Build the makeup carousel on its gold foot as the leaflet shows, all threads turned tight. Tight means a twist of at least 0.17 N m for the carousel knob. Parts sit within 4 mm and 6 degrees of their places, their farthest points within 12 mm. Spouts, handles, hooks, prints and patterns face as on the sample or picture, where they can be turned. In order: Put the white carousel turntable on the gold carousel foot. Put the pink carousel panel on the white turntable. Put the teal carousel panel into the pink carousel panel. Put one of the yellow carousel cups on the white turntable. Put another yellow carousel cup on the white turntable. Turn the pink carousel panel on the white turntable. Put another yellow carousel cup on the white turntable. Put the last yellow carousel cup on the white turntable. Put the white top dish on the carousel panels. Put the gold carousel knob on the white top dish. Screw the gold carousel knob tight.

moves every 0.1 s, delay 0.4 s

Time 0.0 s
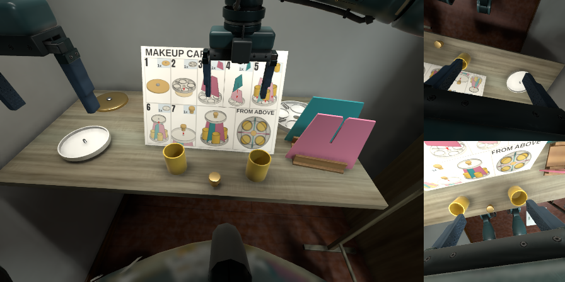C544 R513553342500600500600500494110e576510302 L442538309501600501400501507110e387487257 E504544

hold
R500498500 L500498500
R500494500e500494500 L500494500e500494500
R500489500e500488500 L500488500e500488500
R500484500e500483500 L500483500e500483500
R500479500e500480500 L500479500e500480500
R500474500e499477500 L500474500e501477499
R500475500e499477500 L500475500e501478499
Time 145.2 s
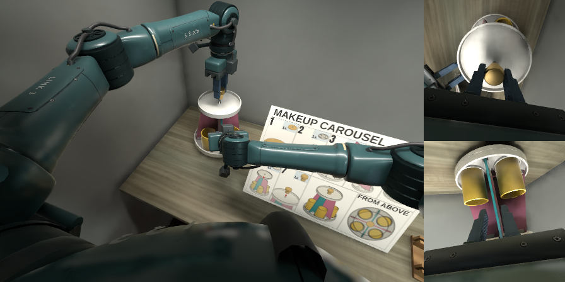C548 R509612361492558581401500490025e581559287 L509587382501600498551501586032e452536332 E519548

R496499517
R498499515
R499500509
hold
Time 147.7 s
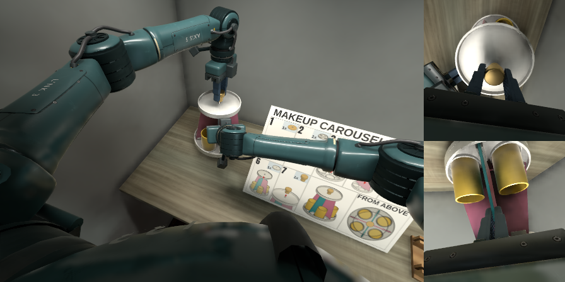C548 R508612368491557581401500490004e577559289 L509590382500600498551501586032e452537332 E519548

L500500500
hold
hold
hold
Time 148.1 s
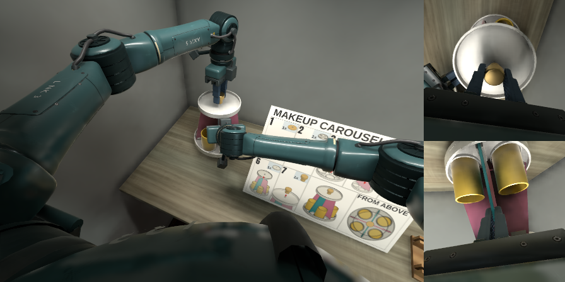C548 R508612368491557581401500490004e577559289 L509592382500600499551501586032e452538332 E519548

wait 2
L500500500500502500500
L500500500500513500500
L500500500500526500500
L500500500500539500500
L500500500499548500500
L500500500499552500500
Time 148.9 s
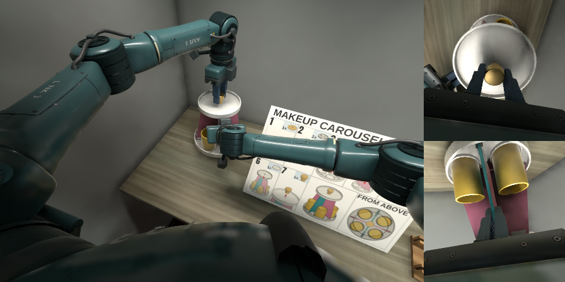C548 R508612368491557581401500490004e577559289 L509592382500600499554501584032e452538332 E519548

L500500500500553500500
L500500500500553500500
L500500500499553500500
L500500500499553500500
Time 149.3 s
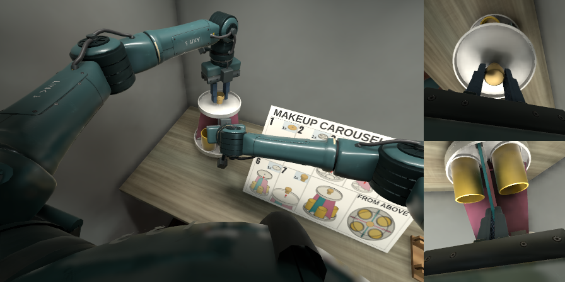C548 R508612368491557581401500490004e577559289 L509592382500600499593500537032e452538332 E519548

L501500500500553500500
L501500500500553500500
L501500500499553500500
L501500500499553500500
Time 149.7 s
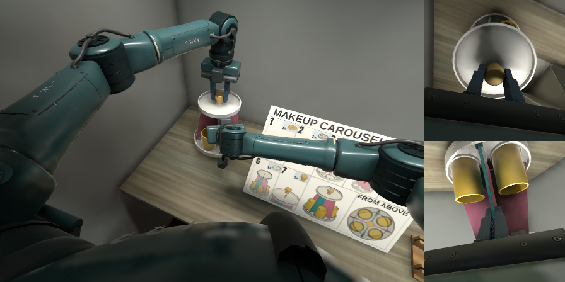C548 R508612368492557581401500490004e577559289 L508592382500600499592499461032e452538332 E519548

L501500500500553499500
L500500500499553499500
L500500500499554500500
L501500500500553500500
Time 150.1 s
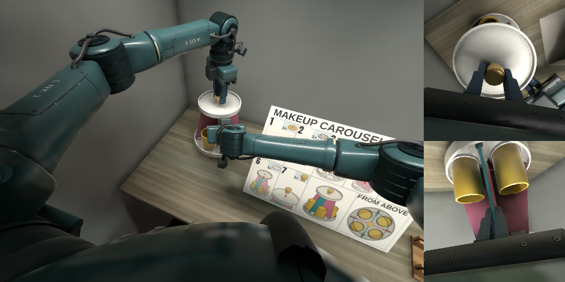C548 R508612368492557581401500490004e577559289 L509592382500600499536499407032e452538332 E519548

L500500499499553500500
L500500499499553500500
L500500500499553500500
L500500500499553500500
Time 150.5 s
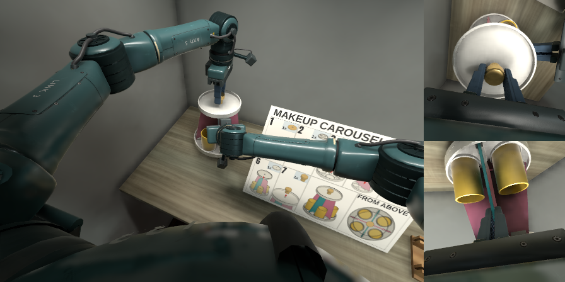C548 R508612368492557581401500490004e577559289 L509592382500600499459499409032e452538332 E519548

L500500500499553500500
L500500500499552500500
L500501500500551500500
L500501499500544500500
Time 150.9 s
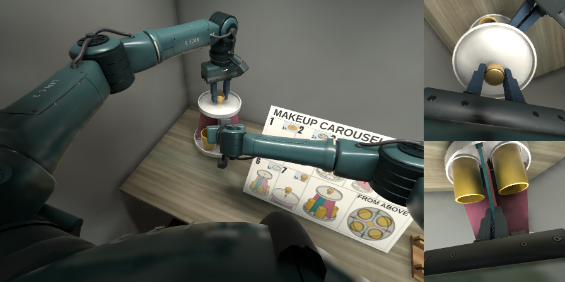C548 R508612368492557581401500490004e577559289 L509592382501600499406500465032e452538332 E519548

L500501500500534500500
L500500500499520501500
hold
L500500500500501500500
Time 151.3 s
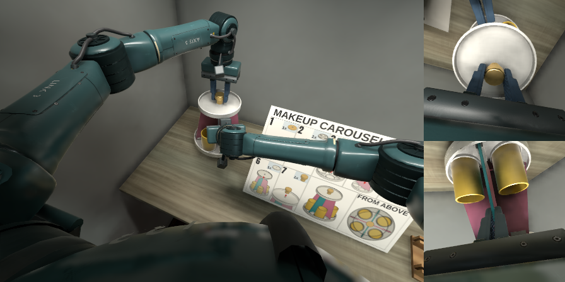C548 R508612368492557581401500490004e577559289 L509592382501600499408501540032e452538332 E519548

hold
hold
L500500500500486500510
L500500500500471500509
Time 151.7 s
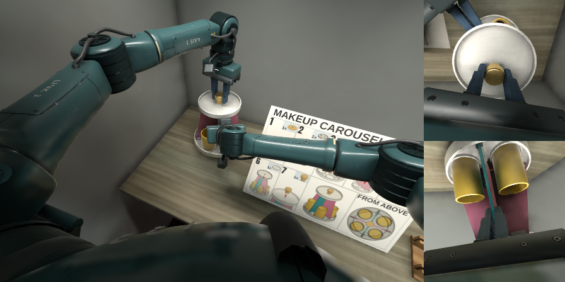C548 R508612368492557581401500490004e577559289 L509592382500600498421501561032e453538332 E519548

L500501500501459500500
L499501500501451500500
L499500500500447500500
L500500500500445500500
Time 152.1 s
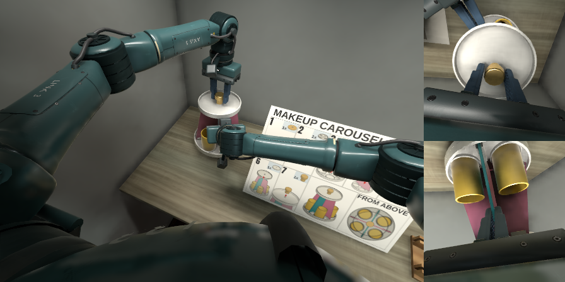C548 R508612368491557581401500490004e577559289 L509592382501600498413501549041e452538332 E519548

L501500500500446500500
L501500500500446500500
L500500500500446501500
L500500500501446501500
